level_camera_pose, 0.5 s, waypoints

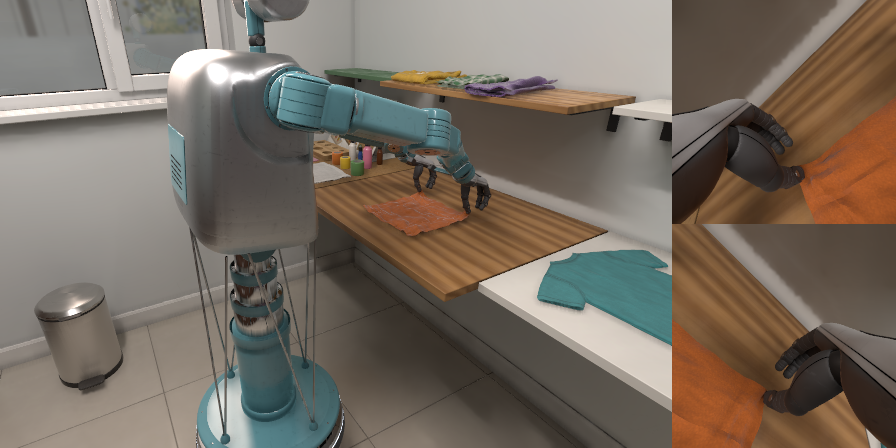R 424 510 1235, 10 99 6, 86 -12 49, 30, tips 15 24 124, 21 69 125, 4 69 125. L 308 510 1438, 10 99 6, -87 12 -49, 29, tips 15 -25 124, 21 -69 125, 4 -69 125. Base. Camera 1328, -1 41 91, 100 2 0
R606628559510599506586488549030t500500500i500500500m500500500 L577628609510599506413512451029t500500500i500500500m500500500 B500500500

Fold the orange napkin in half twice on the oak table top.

R603618554509600505586490550030 L572618612510599504413510451029m500501500 B499500500
